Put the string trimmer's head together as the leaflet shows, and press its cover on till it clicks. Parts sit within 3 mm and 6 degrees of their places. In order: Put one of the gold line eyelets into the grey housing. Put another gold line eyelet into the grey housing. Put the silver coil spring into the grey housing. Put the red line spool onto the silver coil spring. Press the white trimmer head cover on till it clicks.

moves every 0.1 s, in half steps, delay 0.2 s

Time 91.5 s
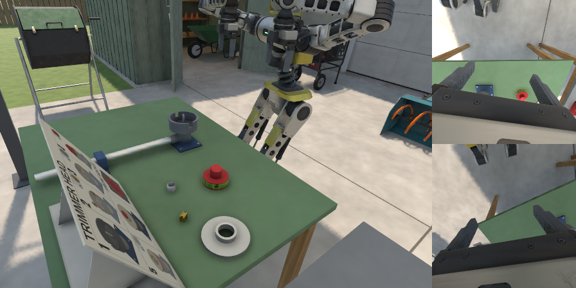C531 R517568565500600500539500408110e492523632 L561563495500600500539500408110e632515485

hold
B501500503
B504500509
B509500519
B514500529
B518501538
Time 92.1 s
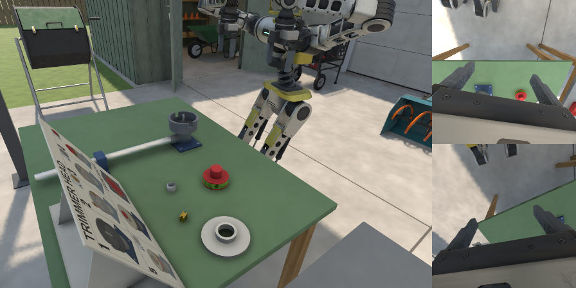C531 R516568563500600500542500409110e489523629 L562562494500600500542500409110e634515486

R500500498 B521501546
L502500498 B524501554
B528501560
L502500500 B531502566
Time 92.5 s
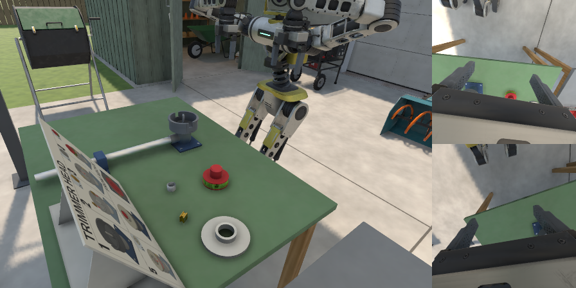C531 R514568548500600500554500416110e478523610 L570562486500600500554500416110e641515488

B533502571
B534503575
R502500500 B535503578
B536503580
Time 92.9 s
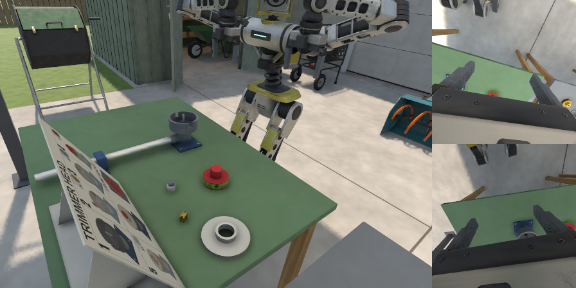C531 R514568528500600500568500427110e469523587 L581562478500600500568500427110e649515492

B537502580
B537502579
B536503578
B534503575
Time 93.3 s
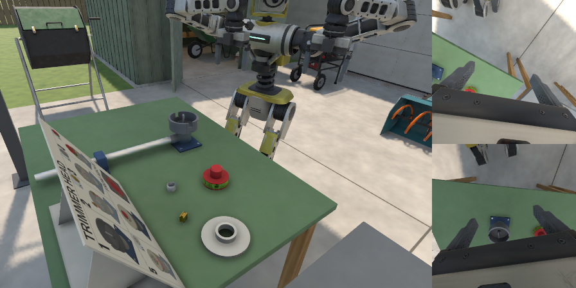C531 R521568503500600500584500446110e463523549 L597562470500600500584500446110e660515501

B532502570
B529502565
B527502559
B524501552
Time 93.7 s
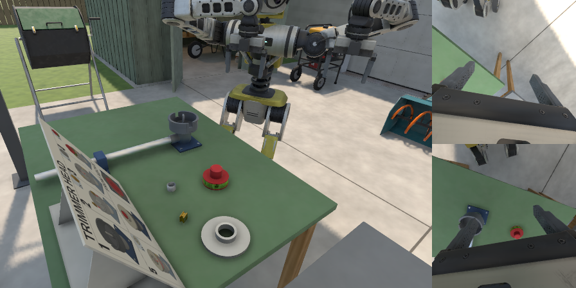C531 R532568482500600500594500466110e465523513 L613562467500600500594500466110e668515511

R500500500 B520500544
L498500500 B516500535
B512501526
B508501518
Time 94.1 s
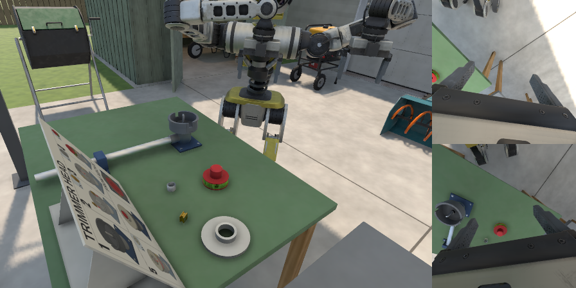C531 R542568470500600500598500481110e472523489 L625563467500600500598500480110e673515520

R498500500 L500500500
B501499499
B500499493
B500500488
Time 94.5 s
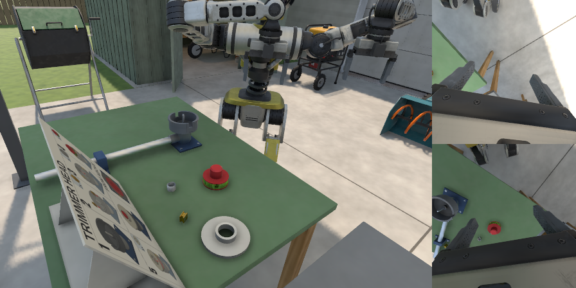C531 R545568466500600500599500485110e475523480 L628563467500600500599500485110e674515523

L500500498 B500500482
B500500477
R498500500 B500500471
B500500466
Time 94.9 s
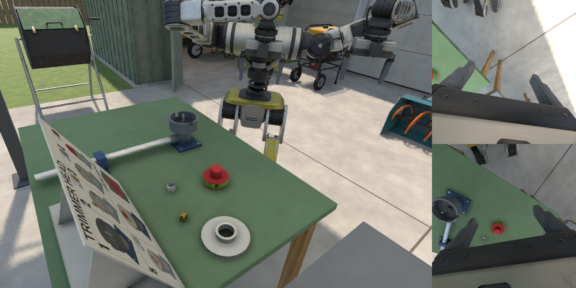C531 R541568467500600500598500481110e472523483 L624563464500600500598500480110e672515519

B500500461
L498500500 B500500456
B500500451
B500500447
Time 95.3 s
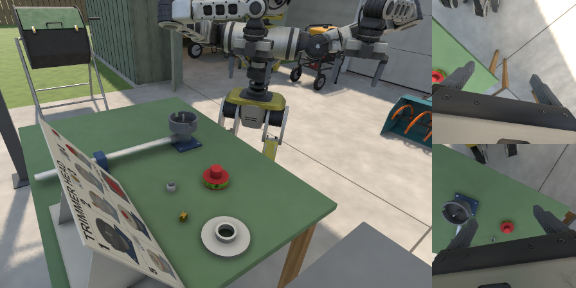C531 R532568469500600500595500470110e466523492 L614562457500600500595500470110e668514507

B500500443
B500500439
B500500435
R498500500 B500500431
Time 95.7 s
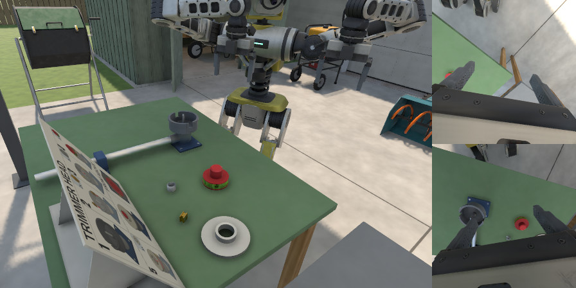C531 R518568474500600500589500454110e457523507 L597563448500600500589500454110e660514489

B500500428
L498500498 B500500425
B500500423
B500500421
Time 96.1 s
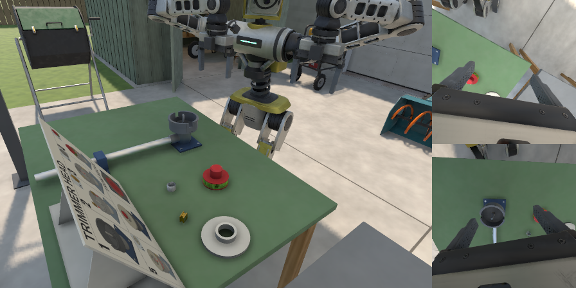C531 R502568483500600500577500436110e450524528 L574563442500600500577500436110e644514468

B500500419
B500500417
B500500416
B500500415
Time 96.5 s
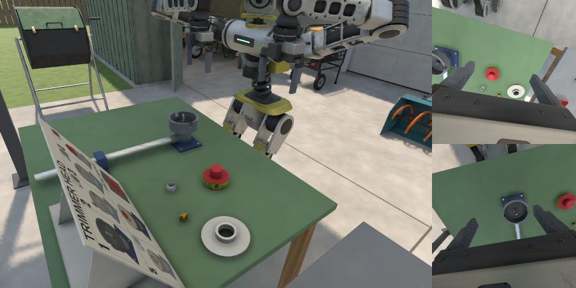C531 R487568498500600500559500420110e448524554 L547563440500600500559500419110e621514449

B500500415
B500500415
B500500416
B500500416
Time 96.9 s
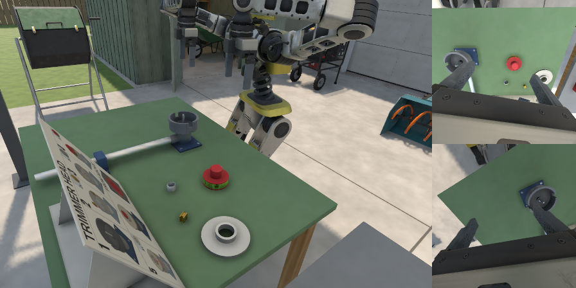C531 R476568517500600500537500407110e452524582 L518563446500600500536500407110e593514435

B500500417
B500500419
B500500421
B500500423
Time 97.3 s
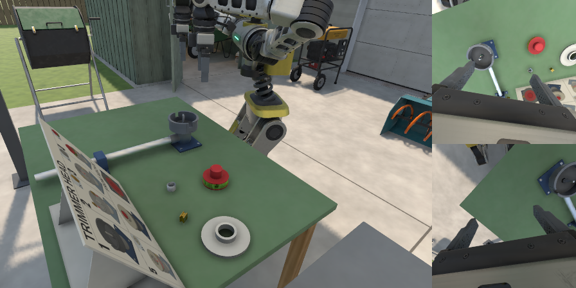C531 R470568538500600500512500401110e463524607 L492563458500600500512500401110e562514429

B500500425
B500500428
L502500500 B500500432
B500500435
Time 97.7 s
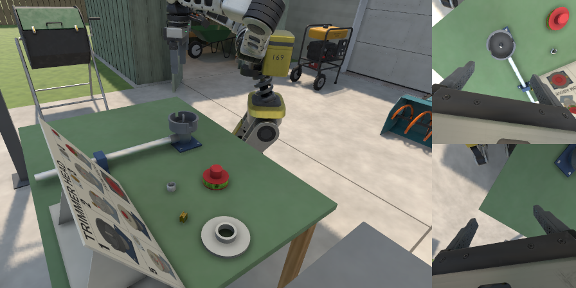C531 R469568558500600500488500401110e479524627 L472563475500600500488500401110e533514431

B500500439
B500500443
B500500447
B500500451
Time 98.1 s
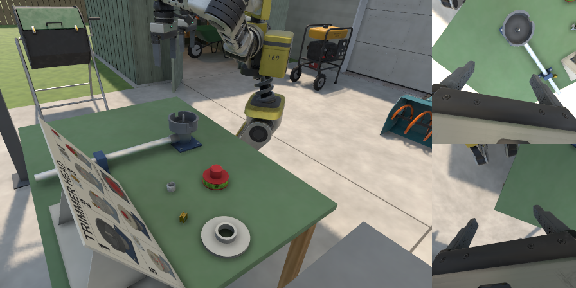C531 R472568575500600500469500405110e496524640 L459563493500600500469500405110e509514437

B500500456
B500500461
R500500498 B500500466
L500500498 B500500471
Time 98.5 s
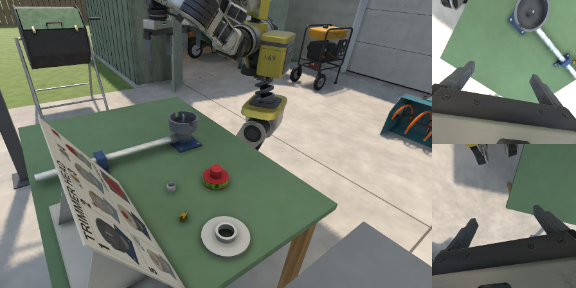C531 R476568586500600500456500410110e510524648 L452563507500600500456500410110e492514446

B500500477
B500500482
B500500488
B500500493
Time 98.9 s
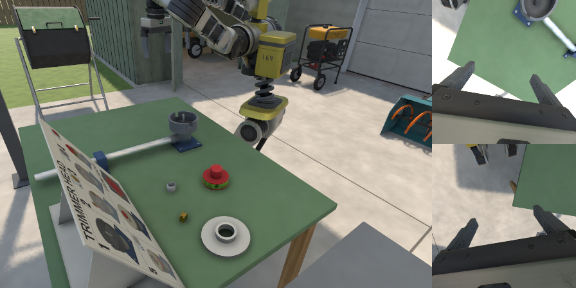C531 R480568593500600500448500415110e520524652 L448563516500600500448500415110e482514452

hold
hold
hold
R500504500 L500504500
R500516500e500516500 L500516500e500516500
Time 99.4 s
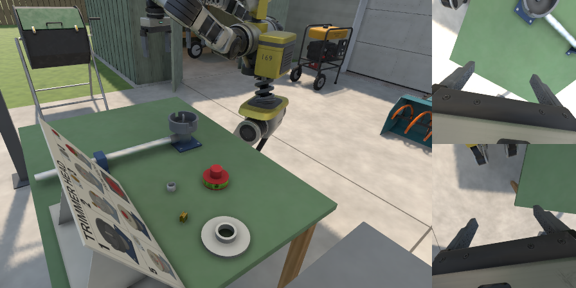C531 R480568594500600500447500415110e521524652 L448563517500600500447500415110e480514453

R500532500e500534500 L500532500e500532500
R500546500e500544500 L500546500e500544500
R500550500e500546502 L500550500e498546498
R500546500e500542502 L500546500e498544498
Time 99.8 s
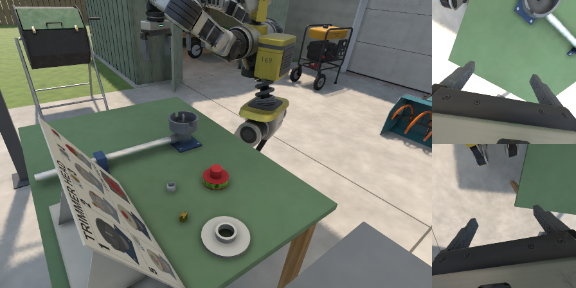C531 R480572594500600500447500415110e521527652 L448566517500600500447500415110e480518453

R500538500e500538500 L500538500e500538500
R500524500e502532498 L500524500e504530504
L500508500
hold
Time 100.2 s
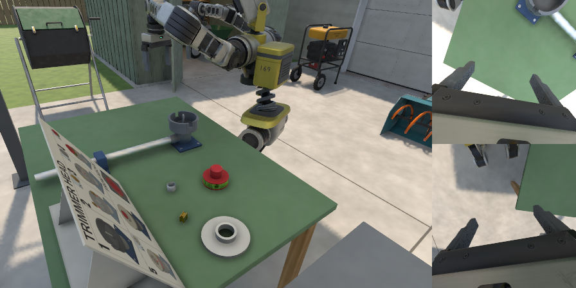C531 R480582594500600500447500415110e521537653 L448577517500600500447500415110e480528453

hold
hold
R500502500
L497504494500496500460
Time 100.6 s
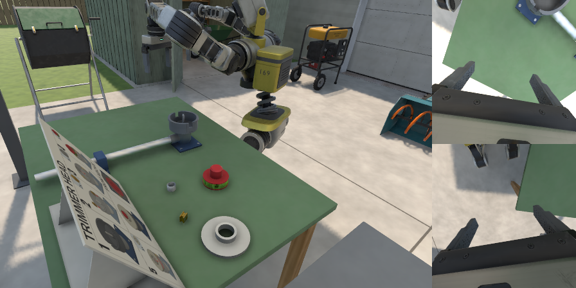C531 R480583594500600500447500415110e521538652 L448577517500600500447500415110e481529453

L492510477500486500460
L483518453500474500460
L475528432500460500460e527544465
L469534417500450500460e547520469
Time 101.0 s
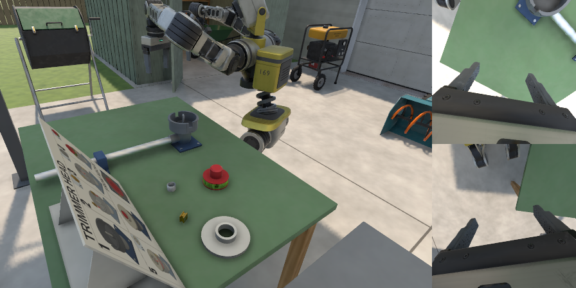C531 R480583594500600500447500415110e521539652 L447578515500600500451500413077e481532452

L467536409498446502480e558494478
L466538405498444502500e559480486
L464540403498442500500
L464538401498442502500
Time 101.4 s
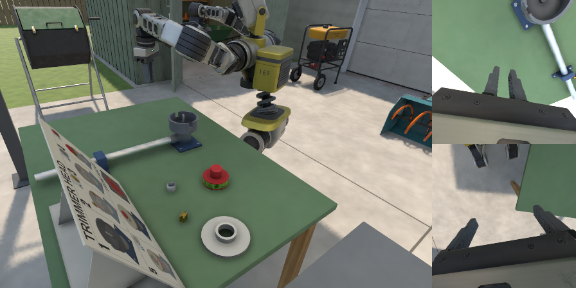C531 R480583594500600500447500415110e521538652 L441585498500600500483500401019e490537445

L464538403498444502500
L464536403496444502500
L464538403496444502500
L464538403496444504500
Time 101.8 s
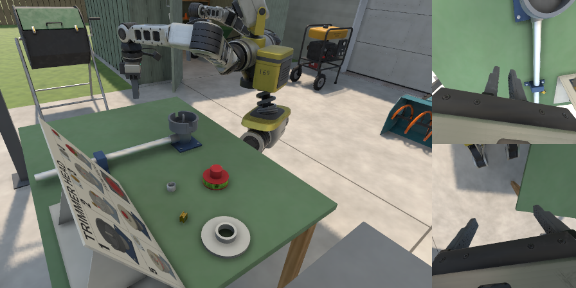C531 R480583594500600500447500415110e521538652 L433594477499600500527500404019e497534444

L464538403494444505500
L464538405494442503500
L464538405494442503500
L464538403494444505500
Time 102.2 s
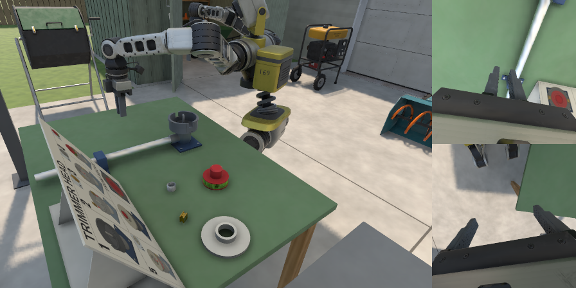C531 R480583594500600500447500415110e521538652 L425602456498600497564499423019e496534444

L464538403492444505500
L464540405492444505500
L465544409492446505500
L467548415494450505500
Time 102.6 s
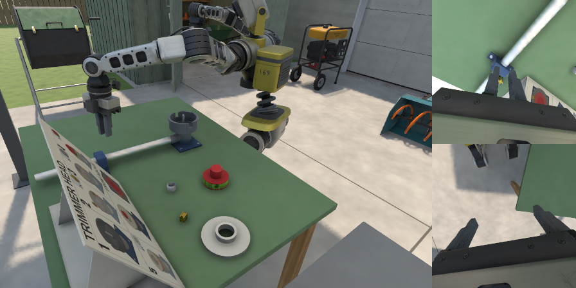C531 R480583594500600500447500415110e521538652 L418611434499600492591498458019e488539445

L473550430494460503500
L481550450496470502500
L487546473496482502500
L493536489
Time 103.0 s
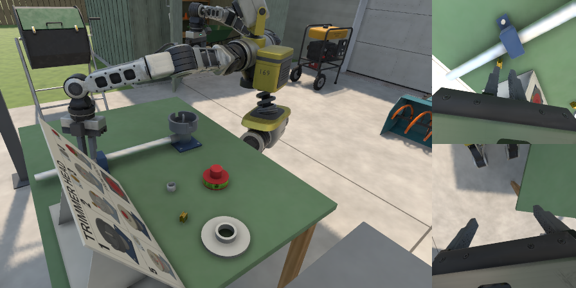C531 R480583594500600500447500415110e521538652 L411621416500599487600499493019e478552447

L498518496
hold
hold
hold
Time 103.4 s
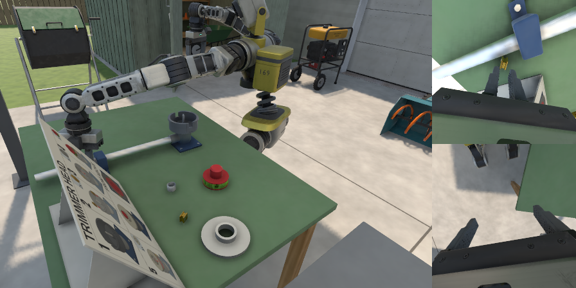C531 R480583594500600500447500415110e521538652 L410629412501599486600500501019e474558448

hold
L498500500
hold
hold
hold
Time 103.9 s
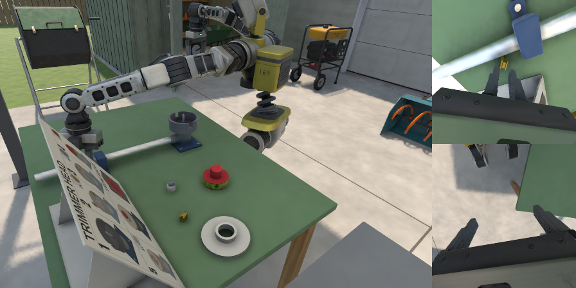C531 R480583594500600500447500415110e521538652 L410628412500599486600500501019e474558448

L498514502
L498530502
L498536502
L498530500
L498516500
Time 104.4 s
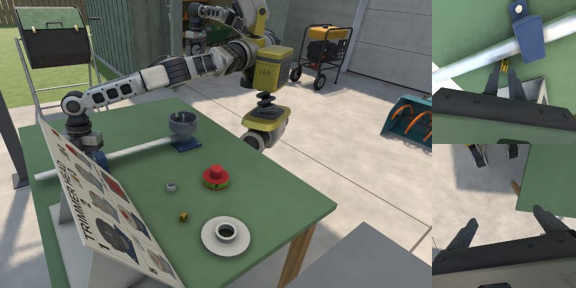C531 R480583594500600500447500415110e521538652 L409632412500599486600500501019e473560449

L500506500500500500481
hold
hold
hold
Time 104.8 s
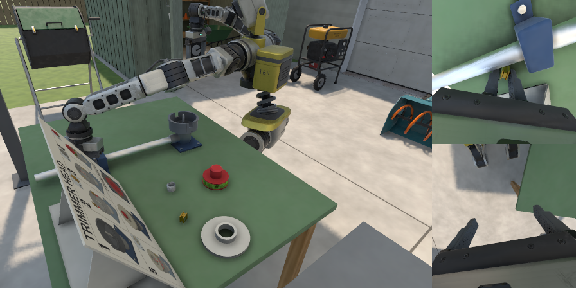C531 R480583594500600500447500415110e521538652 L409636413500599486600500501013e472562449

L500496500
L500480500
L500458502500498500500
L506436516502494500500
L511422533502486502500
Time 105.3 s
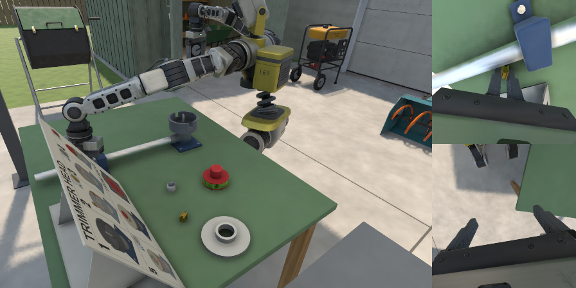C531 R480583594500600500447500415110e521538652 L409634413500599486600500501012e472561449

L520426556504478502500
L526438576506472501500
L531454587506466501500e542444494
L534466595506462501500e540454496
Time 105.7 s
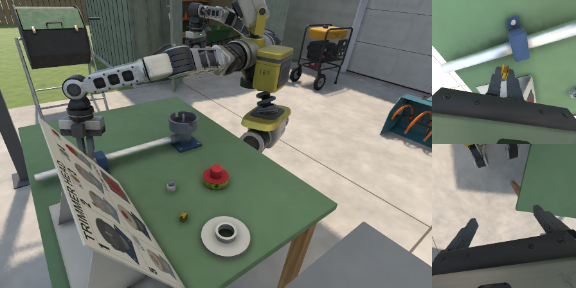C531 R480583594500600500447500415110e521538652 L411619420501599487599501511012e479549447

L534474597506462501500e534462499
L534478599506460501500
L534482601506460501500
L534484601506460499500
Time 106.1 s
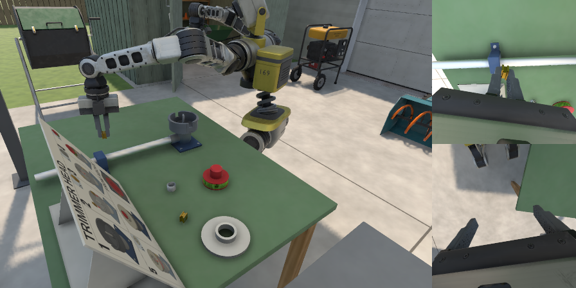C531 R480583594500600500447500415110e521539652 L419610442502600491591502541012e489536446

L534482599504460500500
L534482599504462500500
L534482599504462500500
L534484599502460498500
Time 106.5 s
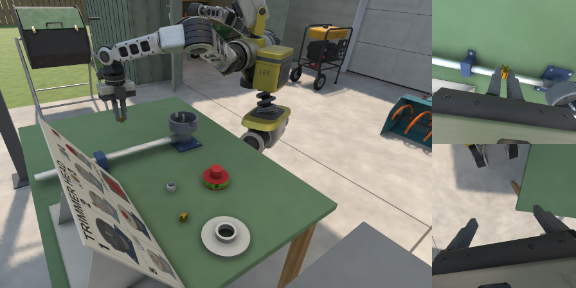C531 R480583594500600500447500415110e521538652 L426606461503600494577501563012e491531447

L534484599502460496500
L534482599502460496500
L534480599500460496500
L534482597500462496500
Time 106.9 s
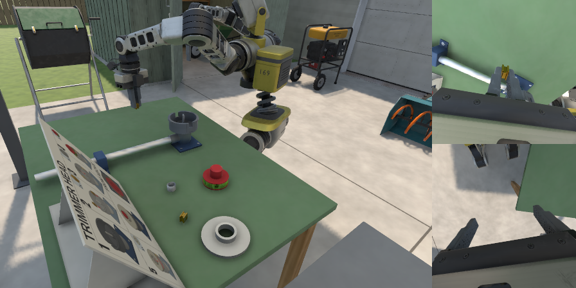C531 R480583594500600500447500415110e521538652 L435602486506600497552499585012e489526451

L534484599499462494500
L534482599499460494500
L534482593499462494500
L531484585500466496500
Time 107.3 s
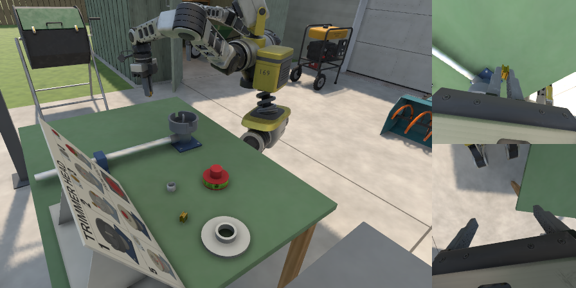C531 R480583594500600500447500415110e521538652 L441598504510599497529500596012e484524455

L523488568502474496500
L513492547502482498500
L504494524502490500500
hold
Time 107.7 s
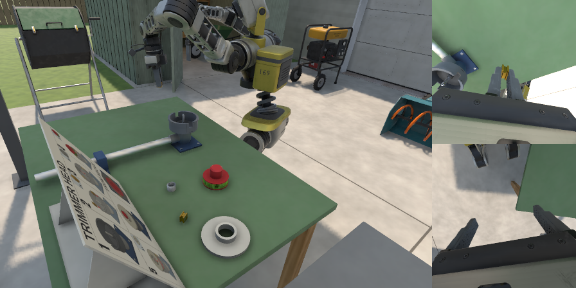C531 R480583594500600500447500415110e521538652 L448595522514599499505501600012e477517465

L500500500
hold
hold
B500500506
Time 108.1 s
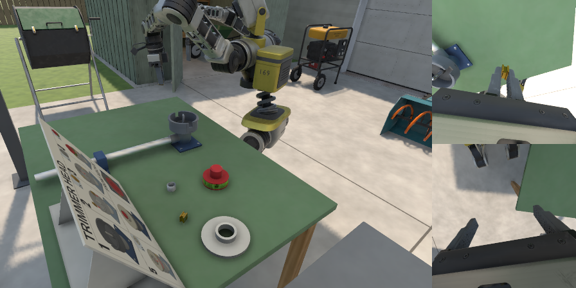C531 R480583594500600500447500415110e521538652 L449595525514599500501500600012e476516467

B500500518
B500500532
R500500498 L500500498 B500500544
B500500553
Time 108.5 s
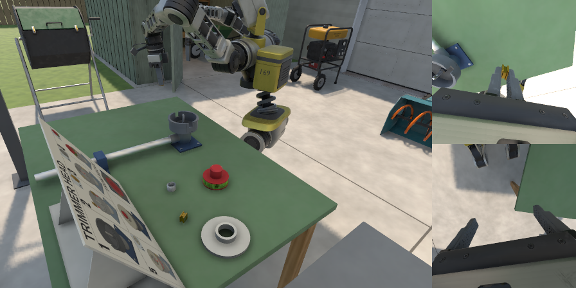C531 R479583592500600500449500414110e519539652 L450595523514599500498500600012e478516465

L500500498 B500500562
R500500498 B500500568
L502500498500498500500 B500500573
B500500575
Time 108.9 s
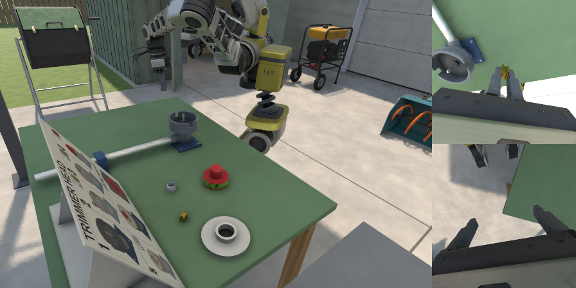C531 R474583580500600500463500407110e503539645 L455595507513599503483500598012e493516454

B500500574
B500500571
B500500566
B500500558
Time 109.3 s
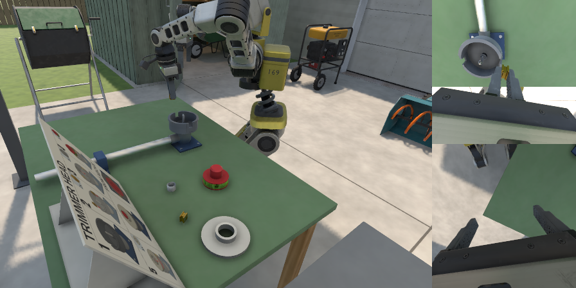C531 R469583560500600500485500401110e484538631 L468595485512599506460499592012e517516443

B500500549
L498498500 B500500538
B500500526
R498500502 L498500502500502498500 B500500513
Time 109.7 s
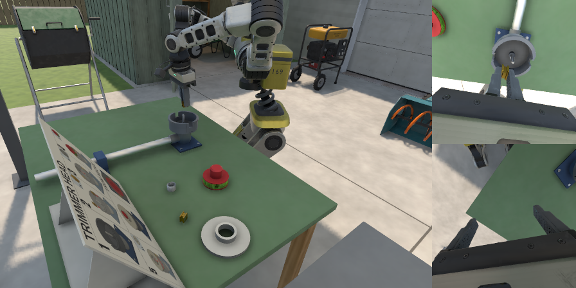C531 R469583545500600500503500400110e470538616 L482595471511599508444499583012e537516438

hold
hold
hold
hold
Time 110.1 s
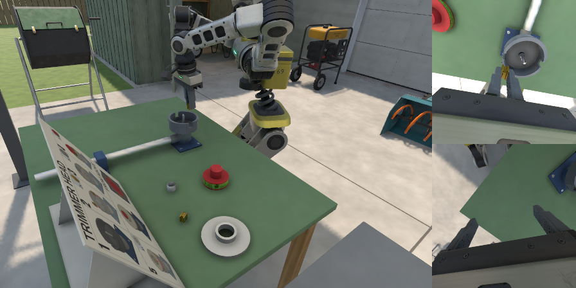C531 R469583541500600500508500400110e467538612 L485595467512599508441500581012e542516437

L500512500
L502524498
L502530498
L500530498
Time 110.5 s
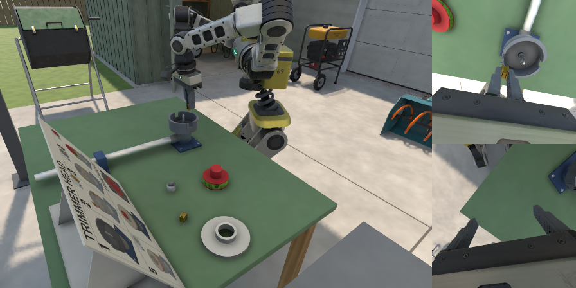C531 R469583541500600500508500400110e467539613 L485596468512599508441500581012e541516437

L500528498
L502528498
L502528498
L500528498
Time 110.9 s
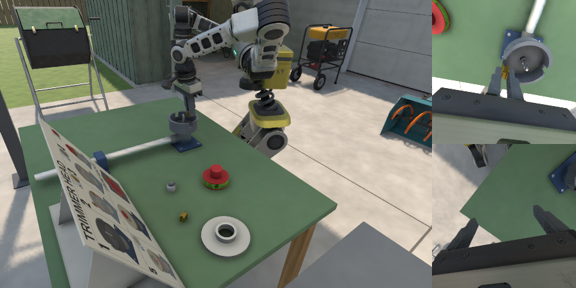C531 R469583541500600500508500400110e467539613 L485602467512599508441500581012e539517436

L500526500500498502500
L500526500
L500524500500500500500
L500522500
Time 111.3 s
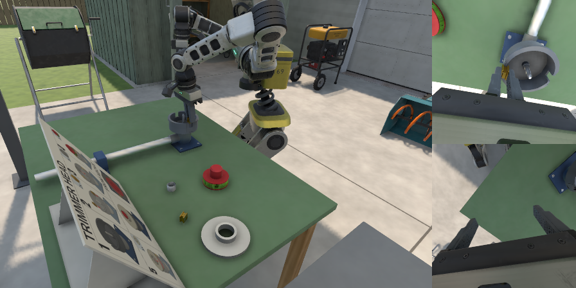C531 R469583541500600500508500400110e467539613 L486608467511599509440500580012e537519435

L500514500
hold
hold
hold
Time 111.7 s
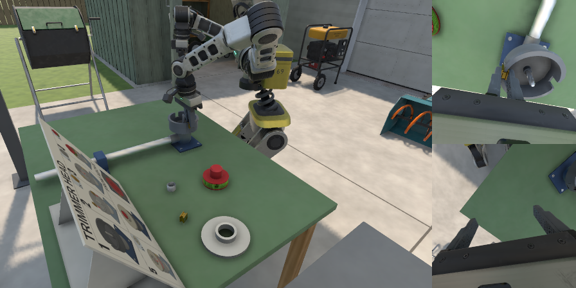C531 R469583541500600500508500400110e467539613 L486613467511599509440500580012e534520435

L500502500500500500512
hold
hold
hold
L500488500
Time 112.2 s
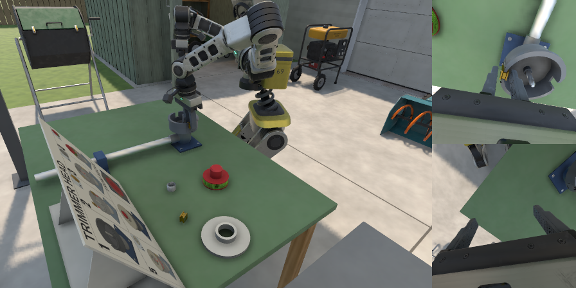C531 R469583541500600500508500400110e467539613 L486613467511599509440500580024e534520435

L500468500
L500458482498496500509
L501462452498492500500
L502482423498486502500
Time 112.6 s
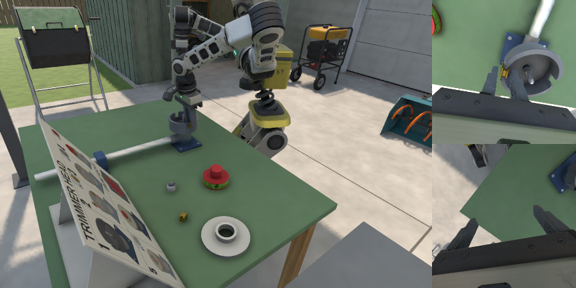C531 R469583541500600500508500400110e467539612 L486610467511599508440500580024e536519435

L502506405496482502500
L503522395496482502500
L503528393496482502500
L505528393494482503500
